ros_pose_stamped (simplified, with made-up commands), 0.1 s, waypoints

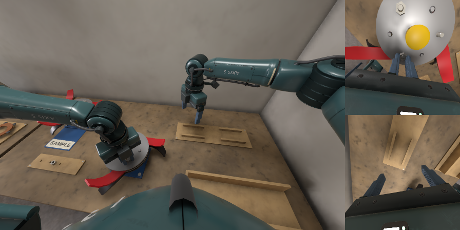R 511 -51 166, 0 1 -100, -87 -49 0, 98. L 304 175 121, 1 1 -100, 67 -74 0, 16. Base. Camera 112 5 526, 73 4 -68, 6 -100 0
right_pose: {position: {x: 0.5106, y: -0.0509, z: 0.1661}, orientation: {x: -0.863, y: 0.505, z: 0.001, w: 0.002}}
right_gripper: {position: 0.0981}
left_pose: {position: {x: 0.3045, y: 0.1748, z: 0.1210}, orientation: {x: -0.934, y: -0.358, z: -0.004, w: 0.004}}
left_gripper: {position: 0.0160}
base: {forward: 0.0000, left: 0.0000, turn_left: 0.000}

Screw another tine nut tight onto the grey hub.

right_pose: {position: {x: 0.5113, y: -0.0515, z: 0.1665}, orientation: {x: -0.863, y: 0.505, z: 0.001, w: 0.002}}
left_pose: {position: {x: 0.3044, y: 0.1782, z: 0.1209}, orientation: {x: -0.997, y: 0.080, z: -0.004, w: 0.009}}
left_gripper: {position: 0.0101}
base: {forward: 0.0004, left: 0.0000, turn_left: 0.001}
